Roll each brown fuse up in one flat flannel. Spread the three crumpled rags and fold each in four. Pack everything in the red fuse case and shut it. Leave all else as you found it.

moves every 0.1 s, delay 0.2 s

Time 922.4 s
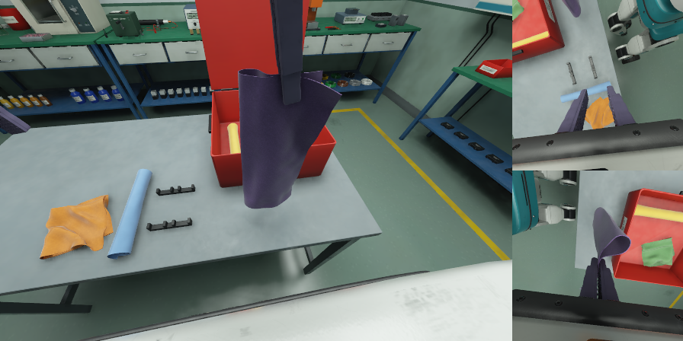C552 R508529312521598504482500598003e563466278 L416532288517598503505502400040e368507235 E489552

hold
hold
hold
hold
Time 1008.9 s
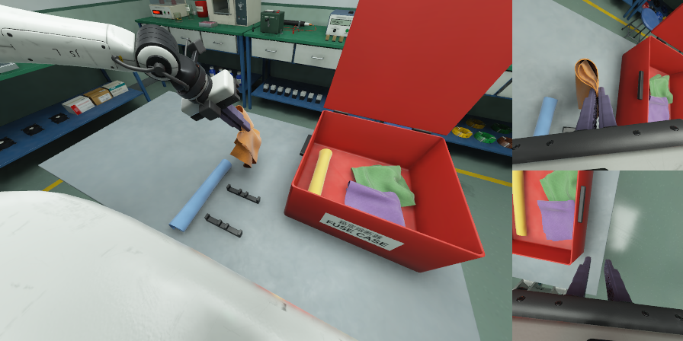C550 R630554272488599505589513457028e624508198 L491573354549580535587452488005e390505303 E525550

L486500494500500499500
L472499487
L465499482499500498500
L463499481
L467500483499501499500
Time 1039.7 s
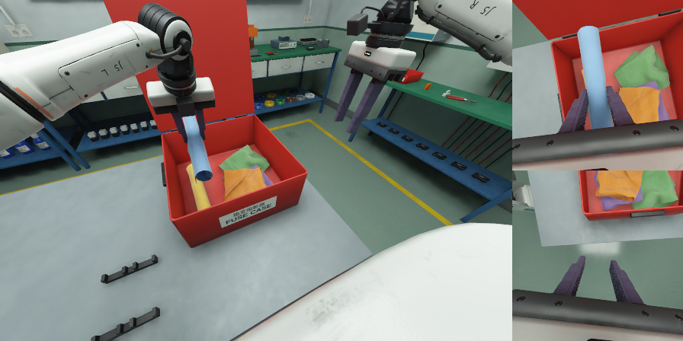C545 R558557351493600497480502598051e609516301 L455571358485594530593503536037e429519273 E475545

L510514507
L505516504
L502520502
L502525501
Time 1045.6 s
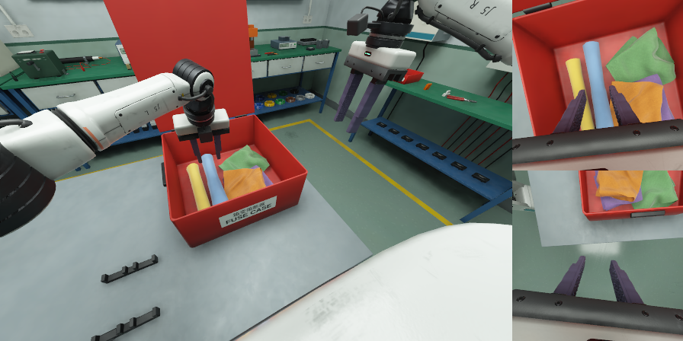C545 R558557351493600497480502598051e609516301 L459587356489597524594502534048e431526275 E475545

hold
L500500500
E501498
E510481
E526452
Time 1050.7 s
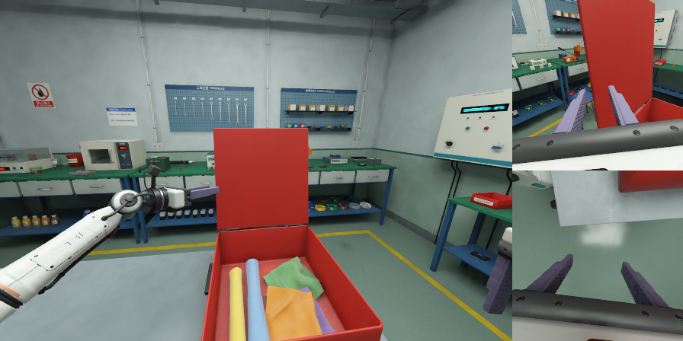C514 R610583296500600500510500600099e635548233 L460552399561513578579487440045e400564276 E492514

L511502515
L509501511
L505501506
hold
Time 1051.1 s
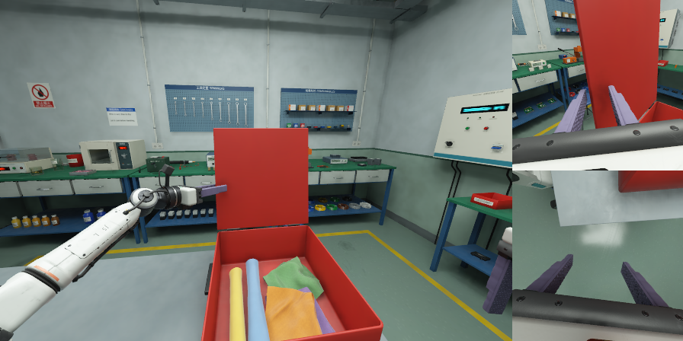C514 R610583296500600500510500600099e635548233 L465553405561512578579487441045e409562281 E492514

hold
L499500500
L500500500501501500497
L501498498502502500500
L502498496504504500500
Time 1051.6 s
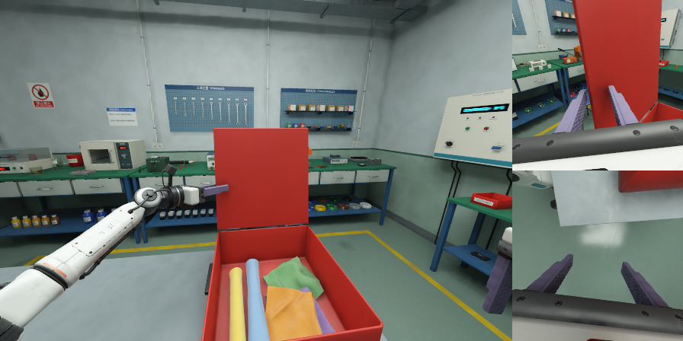C514 R610583296500600500510500600099e635548233 L465553406561512579580487441045e410562281 E492514

L502496494505505500500
L502495493506505500497
L503494492506505500500
L504493490506506500500
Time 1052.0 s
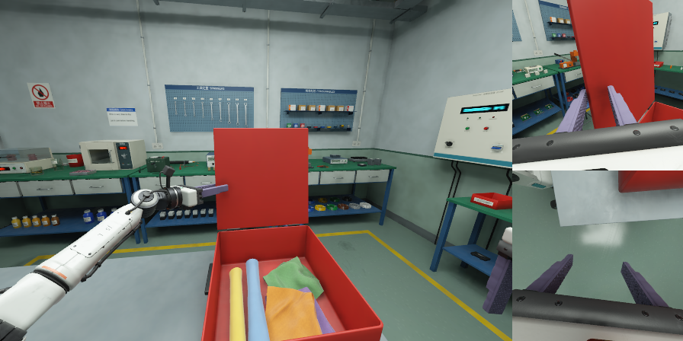C514 R610583296500600500510500600099e635548233 L465552404565508576576491436039e410565281 E492514

L505492490507506501500
L505493490507506501495
L505491489507507501500
L505490487508508501497
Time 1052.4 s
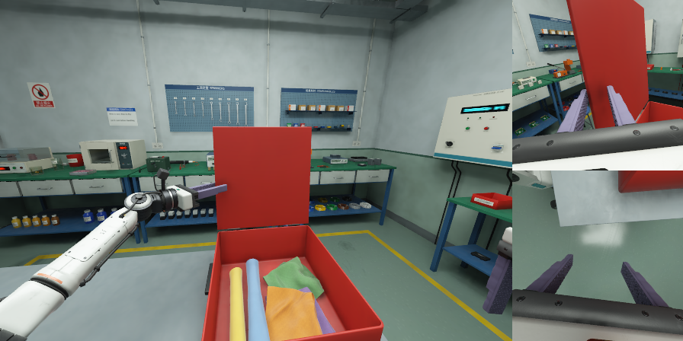C514 R610583296500600500510500600099e635548232 L466550401571501571571498429035e411567280 E492514

L504491487508509501500
L503492487508509502497
L502493486507508502500
L502493485507508502500
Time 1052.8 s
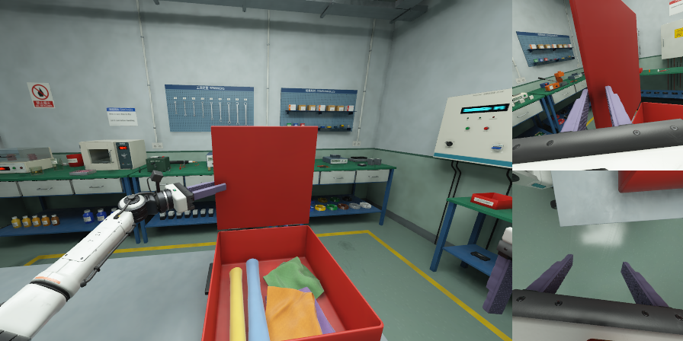C514 R610583296500600500510500600099e635548233 L467547395579495561561507421030e412567281 E492514

L502493485507508503500
L502493485508508504500
L502492483508508503500
L502493482507508503497
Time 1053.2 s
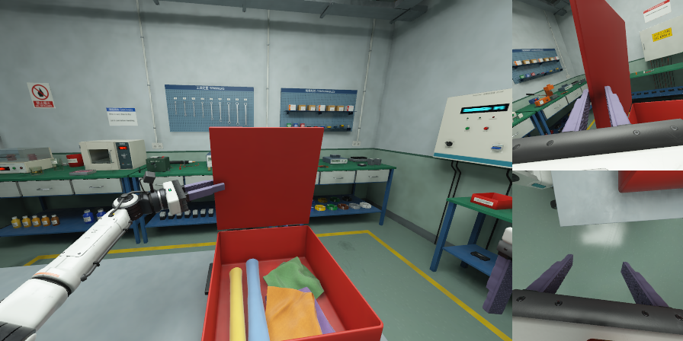C514 R610583296500600500510500600099e635548233 L468544389586492550551519416030e413565282 E492514

L502494482507509504500
L502495482508509504495
L503496481508508504500
L503496480508508504497
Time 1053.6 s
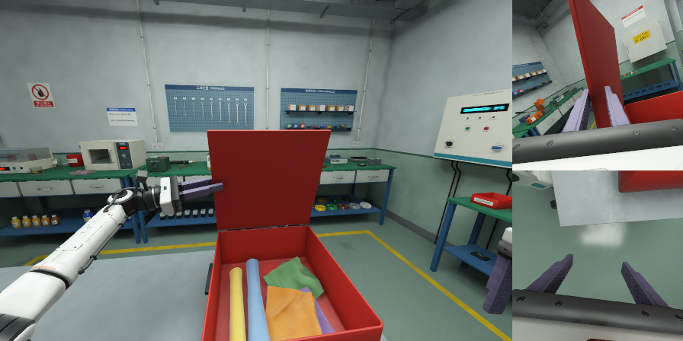C514 R610583296500600500510500600099e635548233 L469541381592491537538531413030e413562283 E492514

L502497480507508505500
L502498481507507505500
L501500488504504503500
hold
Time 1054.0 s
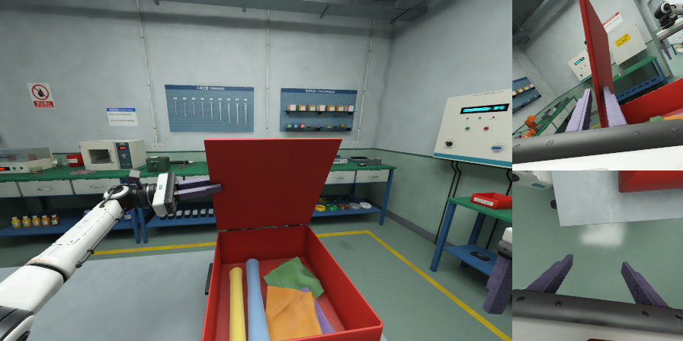C514 R610583296500600500510500600099e635548233 L470539372597494525525544414024e411560282 E492514

L500500499500501500500
hold
hold
L502499491504503502500
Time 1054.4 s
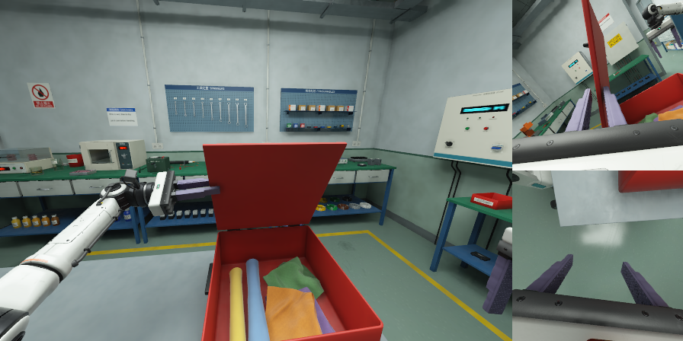C514 R610583296500600500510500600099e635548233 L470539370597495522522546414024e411560282 E492514

L503500481508506504503
L503502476509506505500
L503502476509506505500
L503503475509507506500
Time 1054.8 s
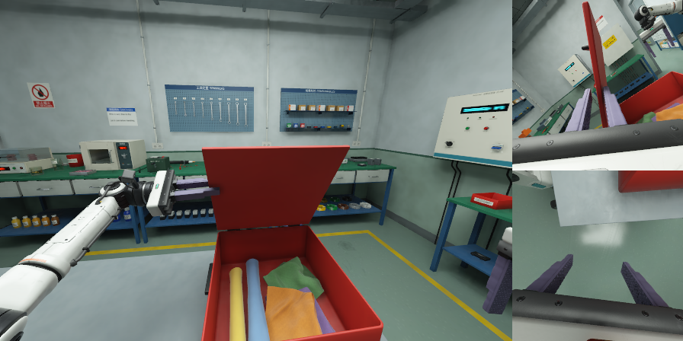C514 R610583296500600500510500600099e635548233 L471540365599498517515554417024e409562281 E492514

L503505474509507506500
L503507474509506506500
L503508474509506506500
L504508474509506506500
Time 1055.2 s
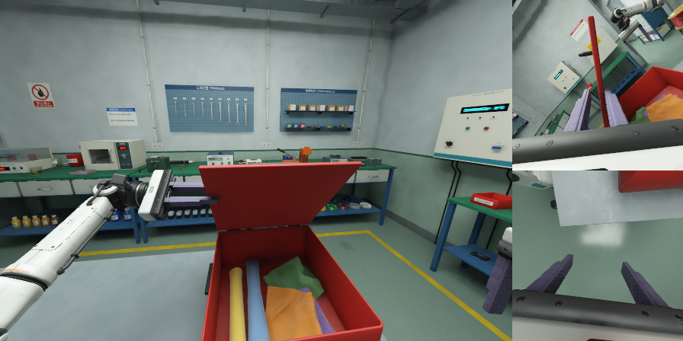C514 R610583296500600500510500600099e635548233 L472542354600505508502566425027e404566278 E492514

L504509474508506506503
L504511474508506507500
L503513475509506507505
L504514475509505507500
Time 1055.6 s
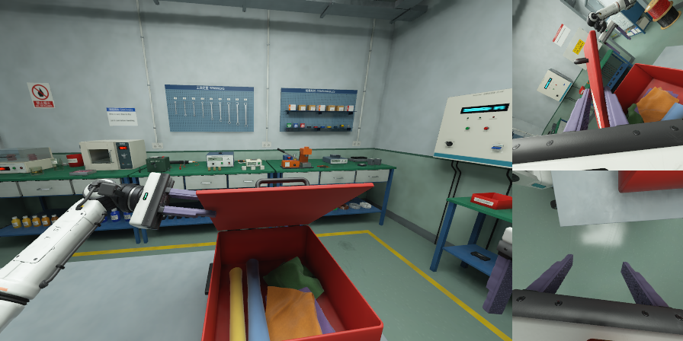C514 R610583296500600500510500600099e635548233 L474546342599515501489575434027e400570274 E492514

L504515476508505507500
L503517478508504507500
L503518481508504506500
L503519482508503506500
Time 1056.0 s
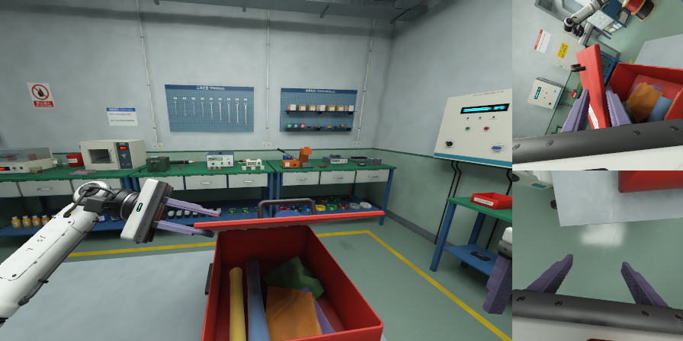C514 R610583296500600500510500600099e635548233 L476553332596526497476581446032e396573270 E492514

L503520483508503506503
L502520483508503506500
L502521484508503506504
L502522485508502506500
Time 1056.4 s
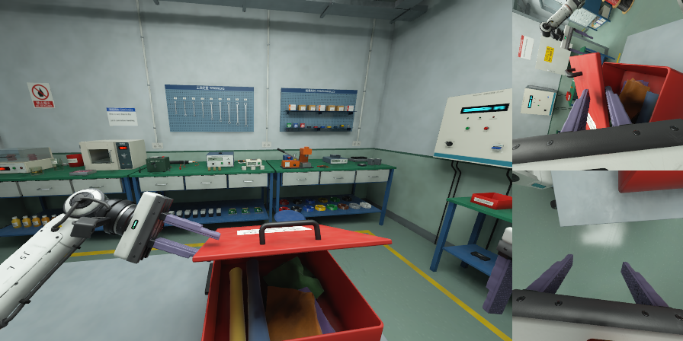C514 R610583296500600500510500600099e635548233 L477562324593535497467584458032e392577265 E492514

L503522486508502506500
L503523487508502506500
L503523487507501506500
L501519490506501505500
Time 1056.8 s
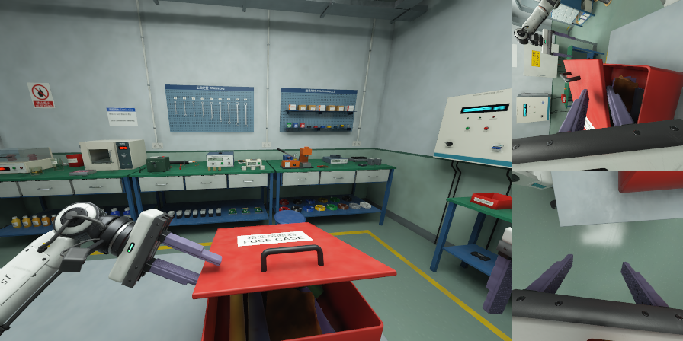C514 R610583296500600500510500600099e635548233 L478571318590544499457586470037e389581260 E492514

L501515494505501503500
L500514496504500502500
L500514496504500502500
L500514496505501502500
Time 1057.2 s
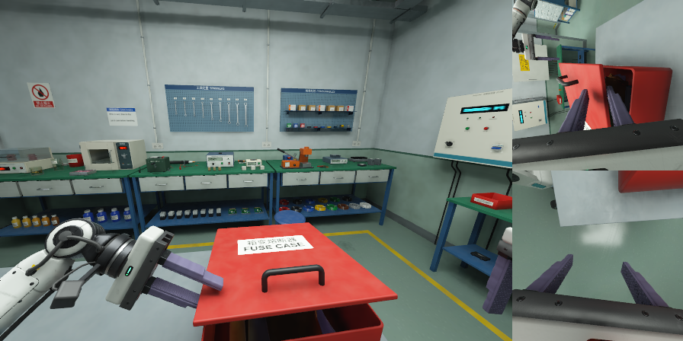C514 R610583296500600500510500600099e635548233 L478580314587550503452585479037e387584255 E492514

L500512496504501502500
L500507498502500501500
L500502499
hold
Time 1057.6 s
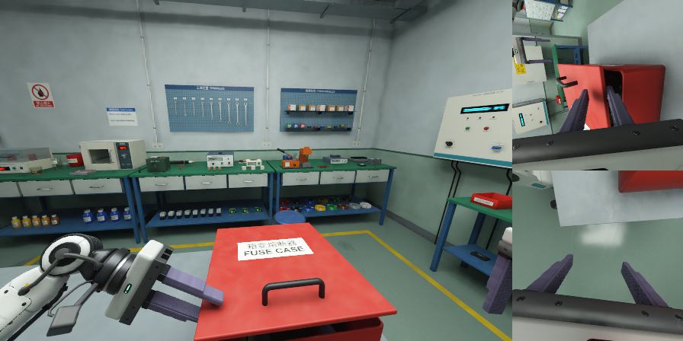C514 R610583296500600500510500600099e635548233 L478585312585552505449585485037e385586252 E492514

hold
E501509
E503532
E507563
E509587
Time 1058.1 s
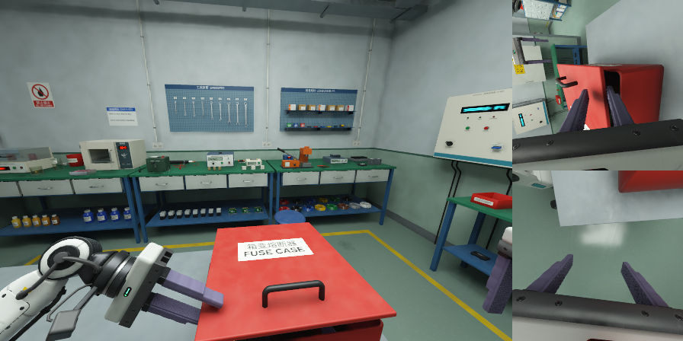C515 R610583295500600500510500600099e635548232 L478585312585552505449585485037e385585252 E492515

E510593
E508578
hold
hold
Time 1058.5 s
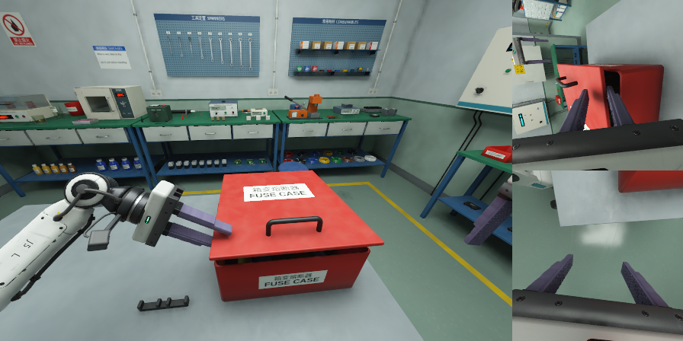C535 R612574294500600500514500599099e635539230 L481576316585552502449585487037e387576259 E494535

hold
hold
hold
hold
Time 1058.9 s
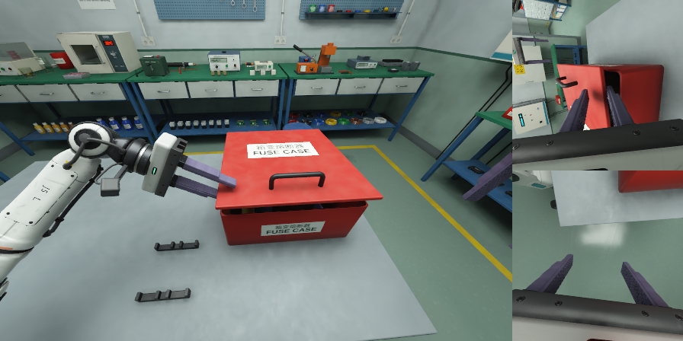C542 R613571294500600500515500599099e635536230 L483574317585552501448585487037e387573262 E495542

hold
L499503500
L498505500
L497506500
L496505500
L495504500
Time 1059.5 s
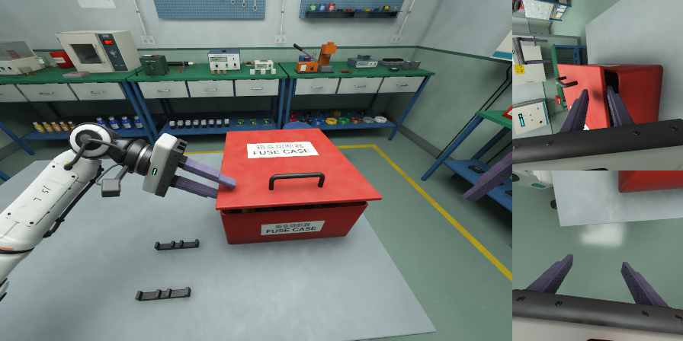C542 R613571294500600500515500599099e635536230 L482575317585552501449585487037e387574261 E495542

L495503499
L495503499
L495504499
R500499500 L493506499500500501503
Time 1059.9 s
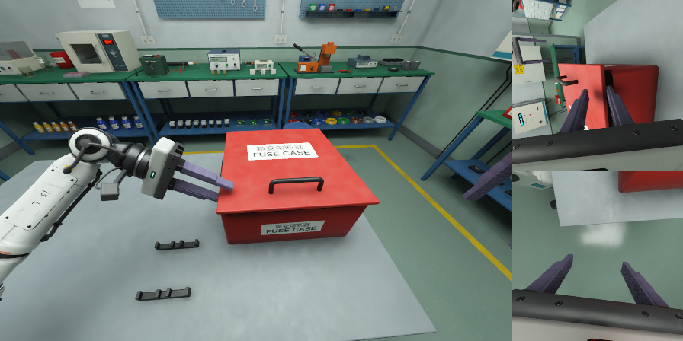C542 R613571294500600500515500599099e635536230 L480577317586552501449585487036e386575259 E495542

L492508499499500501503
L491509499499500502500
L491510499
L490511499
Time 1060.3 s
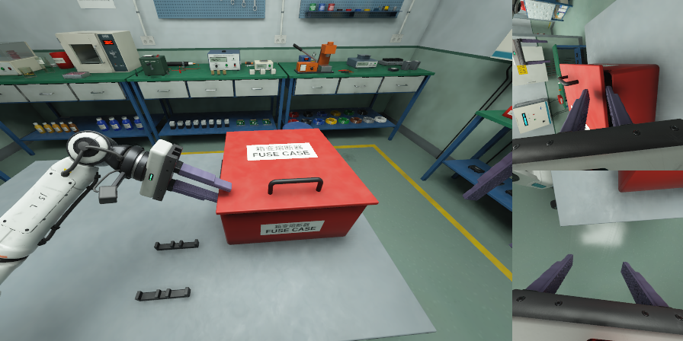C542 R613571294500600500515500599099e635536230 L479577317587550502451586489034e385575258 E495542

L489511499498499504500
L487509499
L483507499
L477501498
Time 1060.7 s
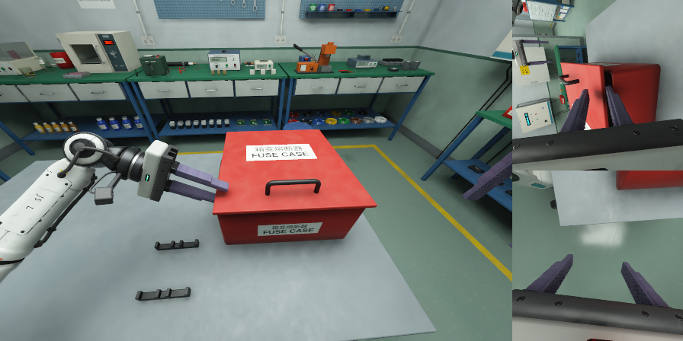C542 R613571294500600500515500599099e635536230 L477577317587549502451587490035e384575257 E495542

L474496498
L481496498
L493497499
hold
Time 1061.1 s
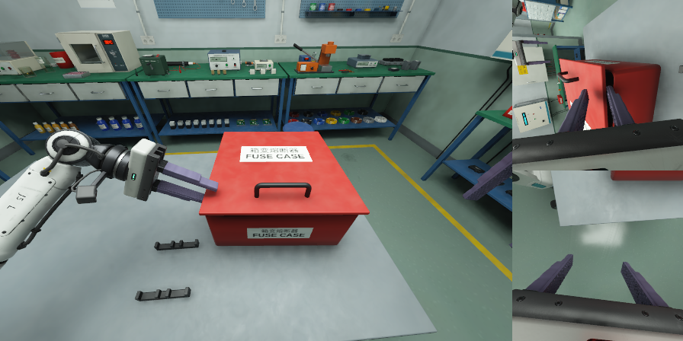C542 R613571294500600500515500599099e635536230 L469576316586551501449585488038e381572254 E495542

hold
hold
R496501512501500500490
R492502525502500500480 L501499500
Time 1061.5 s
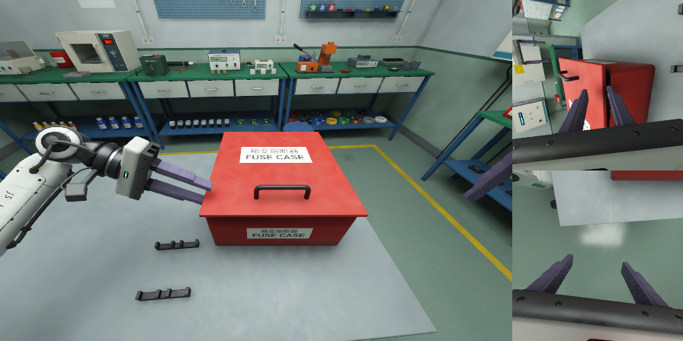C542 R613571294500600500515500599099e635536230 L468576316585552502448585488039e380572254 E495542

R490503533503500500500
R489503535504500501482
R487502533504500501500
R485501528503500500497
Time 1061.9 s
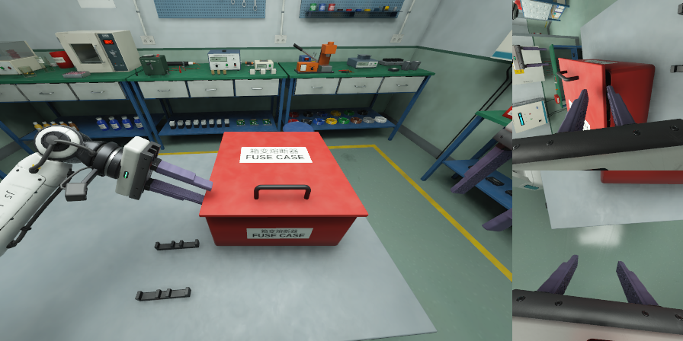C542 R610571305500600504515497599070e635532239 L468576316585553502448584488039e380572254 E495542

R480497520
R474492514501499500496
R467485511500498500500
R460481510499497500496
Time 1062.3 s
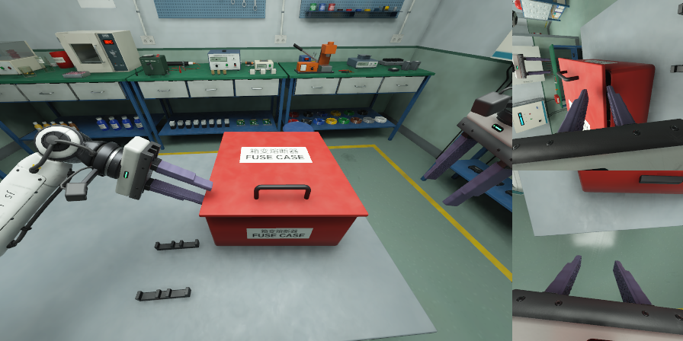C542 R602571316500600506515494599062e632529249 L468576316585553502448584488039e380572254 E495542

R455479508499496500500e484481532
R452479504499496500497
R452482502499496500500
R453487500499497500500
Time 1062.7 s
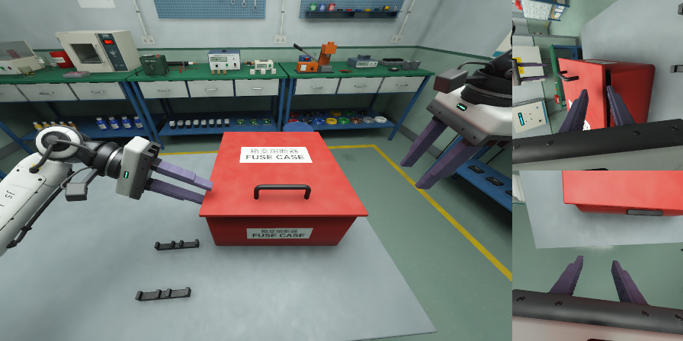C542 R583562320500600505510495599055e625522263 L469575316585553502448585488039e380572254 E495542

R453493497499498500500
R452496496499498501496
R450498495498497501500e475488525
R448498494e472485524
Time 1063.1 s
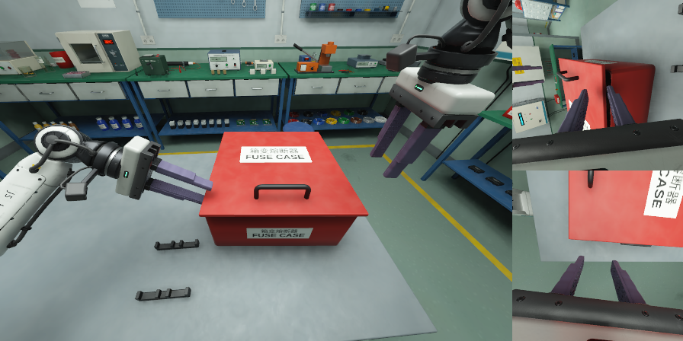C542 R562557320501600503506497600051e616516276 L469575316585553502448585488039e380572254 E495542

R448498494499498500500
R449499494499498501496
R452500494499498501500
R456499495
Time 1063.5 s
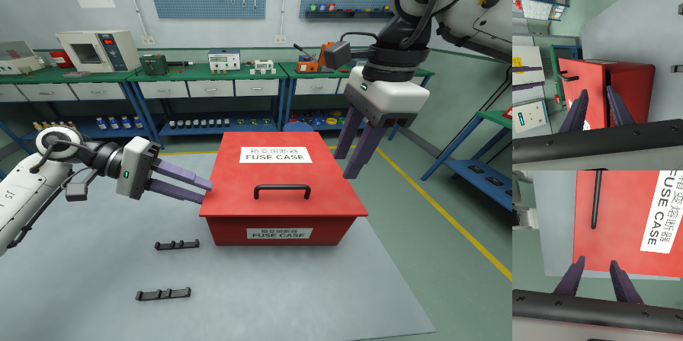C542 R539557318501600501502499600047e602510287 L469576316585552502448585488039e381572254 E495542

R463499495500499501500
R471500496
R478505497
R483510497e488499505
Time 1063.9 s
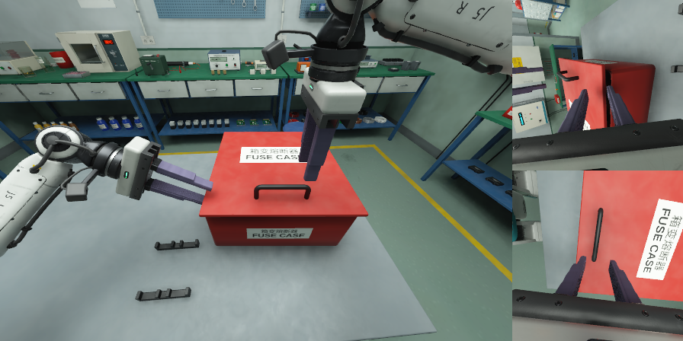C542 R521556315501600500500500600047e589508293 L469576316585552502448585488039e381572254 E495542

R488513498e491501504
R491512498e495503503
R495508499
hold
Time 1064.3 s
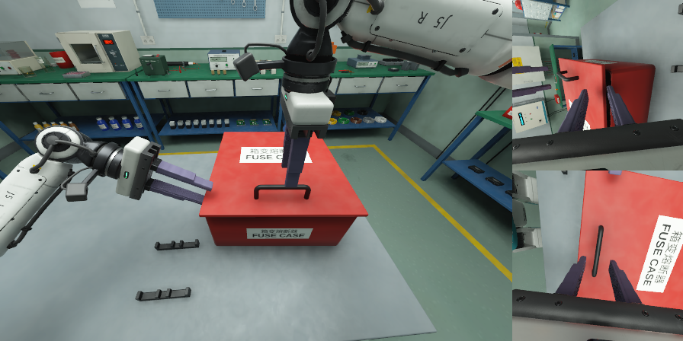C542 R514561314500600501500499600047e585508295 L469576316585552502448585488039e380572254 E495542

hold
hold
R500507500499500500495
R500514500499500500491
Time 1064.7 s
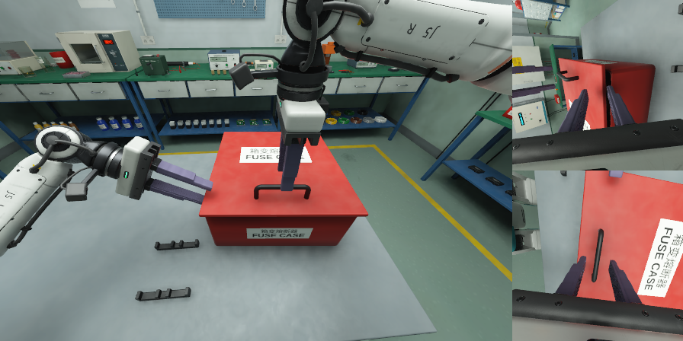C542 R513562314500600501500499600047e585508295 L469576316585552502448585488039e380572254 E495542

R500517500
R499517499501500500487
R499515499
R500511500500500500500
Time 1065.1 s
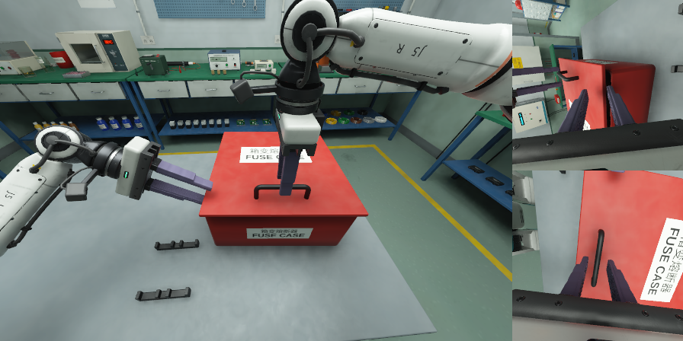C542 R513569314500600500500500600034e585512296 L469576316585552502448585488039e380572254 E495542

hold
R500501500
R500500500500500500486
hold
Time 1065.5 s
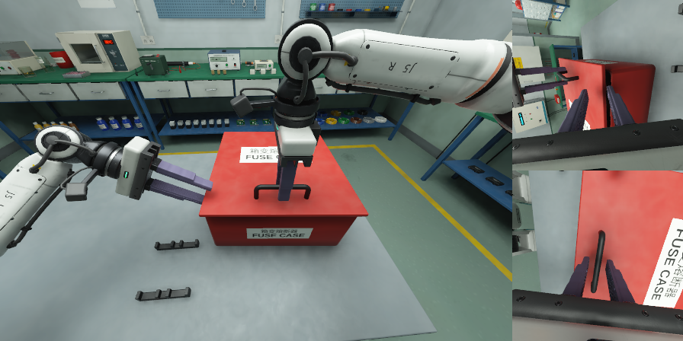C542 R513572314500600500500500600034e586513297 L469576316585552502448585488039e380572254 E495542

R500500500500500500489
hold
R500499500500500500494
hold
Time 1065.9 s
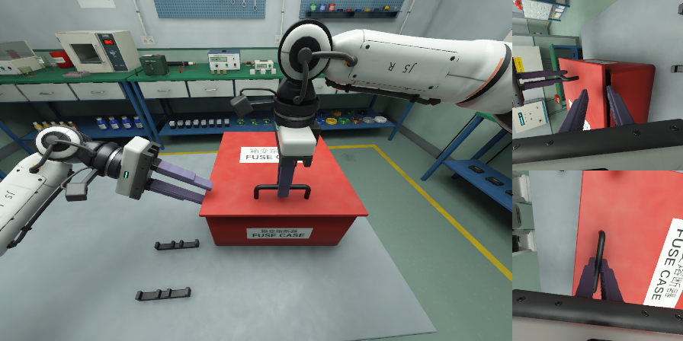C542 R513572314500600500500500600012e585513297 L469576316585552502448585488039e380572254 E495542

R500500500500500500494
hold
R500499500
R500498500
R500497500
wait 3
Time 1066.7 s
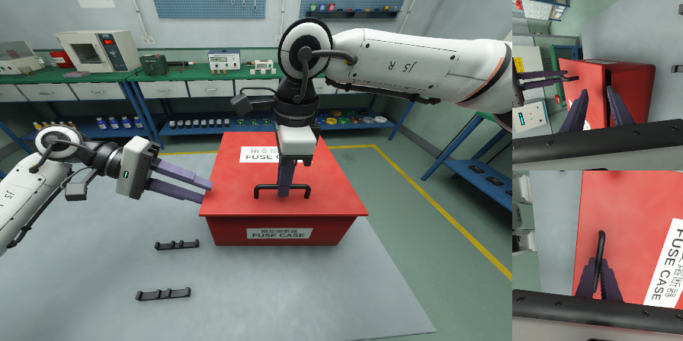C542 R513572314500600499500501600012e585513297 L469575316585552502448585488038e380572254 E495542

L493500499
L486500499500500500515
L481500499
L480499498500500500530
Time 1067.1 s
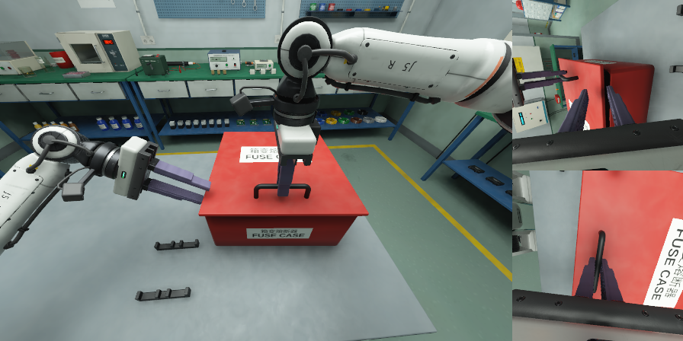C542 R513571314500600500500500600012e585513297 L466575316585552502448585488038e379572253 E495542

L478498498
L478498497500500500536
L478497498
L479497498500500500515
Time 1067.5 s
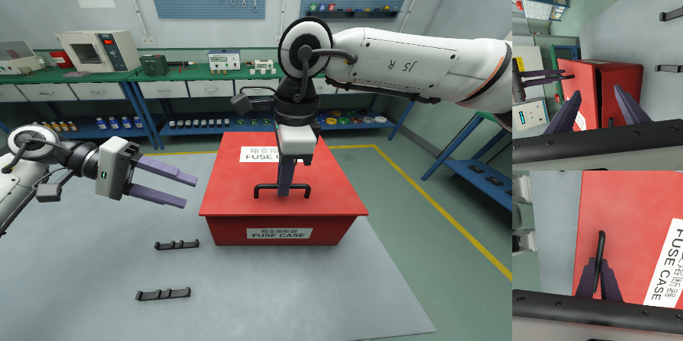C542 R513571314500600500500500600012e585513297 L456575315585552502449585488085e376570249 E495542

L482497499
L487498498
L493499499
hold
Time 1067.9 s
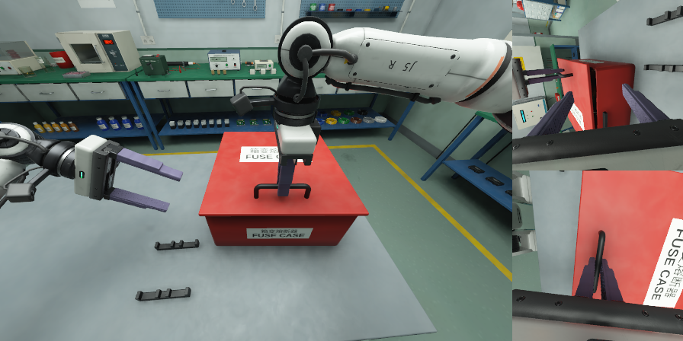C542 R513571314500600500500500600012e585513297 L448573314585552502449585488100e373568246 E495542

hold
hold
R500501500
R500503499
R500505499
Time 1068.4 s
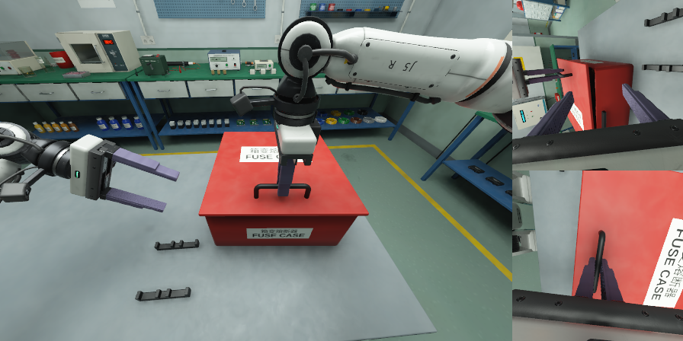C542 R513572314500600500500500600012e585513297 L448573314585552502448585488100e373568246 E495542

R500506499
R500506499
R500506499
R500505500
